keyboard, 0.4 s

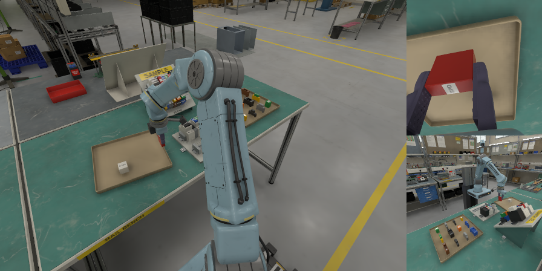R -167 546 595, 0 100 1, 47 1 -88, 43. Base. Camera 653, 0 66 75, 100 0 0

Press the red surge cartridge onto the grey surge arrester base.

> d51 r57 w56 q5 x8
